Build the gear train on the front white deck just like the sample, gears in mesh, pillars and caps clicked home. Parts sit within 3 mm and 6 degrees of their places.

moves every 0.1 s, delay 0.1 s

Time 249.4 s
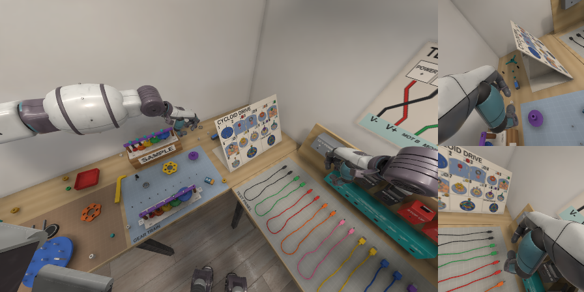C550 R607624322500600501514500599011t524536633i526580635m509554593e672543203 L463630382500600500433500426012t524465633i526420635m509445593e352555303 E509550

B502501486
hold
hold
hold
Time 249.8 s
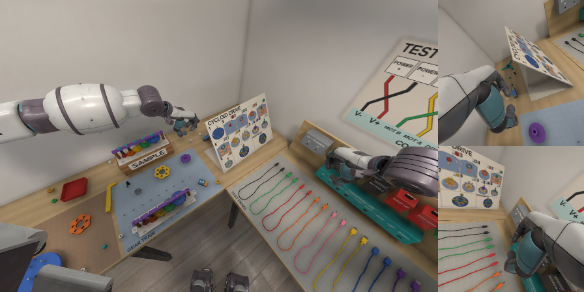C550 R607624322500600501514500599011t524536633i526580635m509554593e672543205 L463630382500600500433500426012t524465633i526420635m509445593e351555301 E509550

hold
L501501502500501500500t500499500i500501500
L502502504500502500500
L506504508500505500500t501497499i501503499m500500498
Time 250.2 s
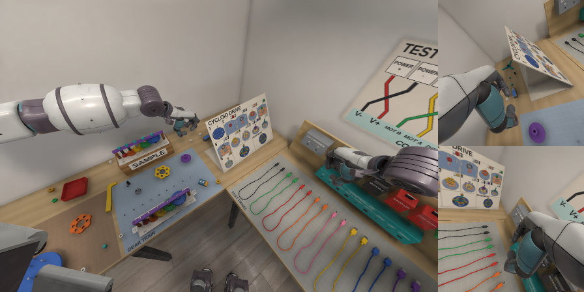C550 R607624322500600500514500599011t524536633i526580635m509554593e672543205 L463630383500600500432500426011t524465633i526420635m509445593e352555301 E509550

L510506514500508500500t501500500i500500501m500500501
L515510522500512500500t500499500m500500501
L519513528500515500500
L521515532500517500500
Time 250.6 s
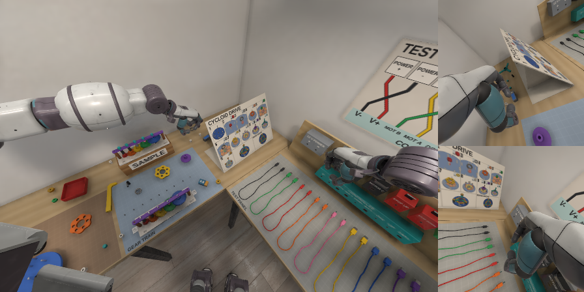C550 R607624322500600500514500599011t524536633i526580635m509554593e672543206 L468633389500600500423500436010t524463633i526421636m509445593e358558309 E509550

L522515533500518500500i500500499
L522515533500519499500
L522515533500519500500e537513530
L522516534500518500500e541514530
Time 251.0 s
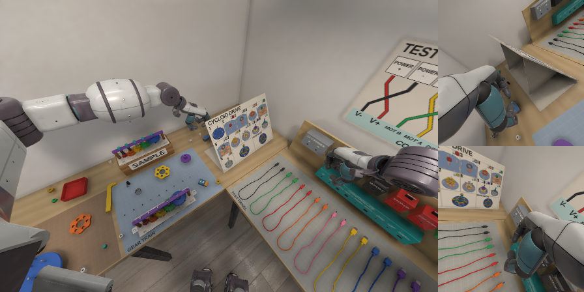C550 R607624322500600500514500599011t524536633i526580635m509554593e672543205 L477639403500600500409500458009t524463633i526421635m509445593e372563322 E509550

L523515534500518500500e545516529
L522516533500519500500e548519527
L522516533501519500500e552518526
L521517532501518500500e555517525
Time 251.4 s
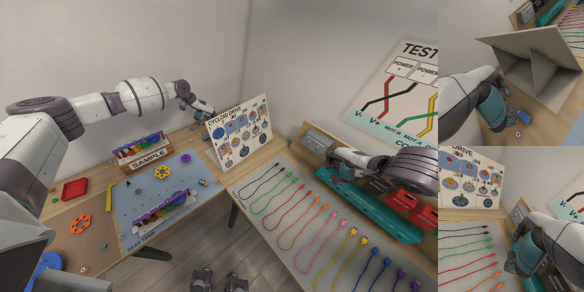C550 R607625322500600500514500599011t524536633i526580635m509554593e672543205 L486646417500600499401500483009t524463633i526421635m509445593e392570333 E509550

L520518529500516500500e557515522
L516522523500513501500e552514517
L512525517501509501500e544513512
L507525510501506501500e530511506
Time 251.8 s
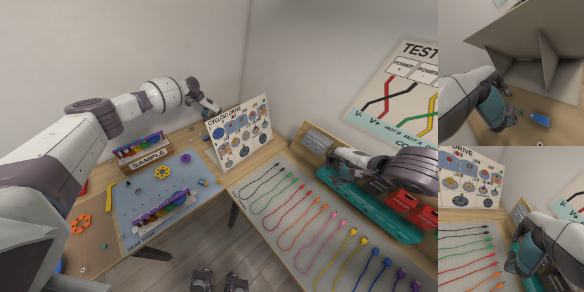C550 R607625322500600500514500599011t524536633i526580635m509554593e672543205 L493654428501600499400501505009t524463633i526421635m509445593e413576341 E509550

L503521505e519509503
L500514502
L500507501
hold
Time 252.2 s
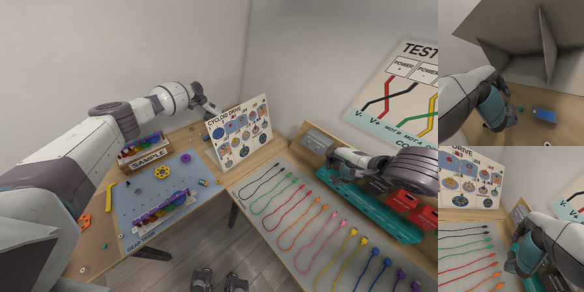C550 R607624322500600500514500599011t524536633i526580635m509554593e672543205 L494661430500600500400500508009t524463633i526421635m509445593e419579341 E509550

hold
hold
L499500500
hold
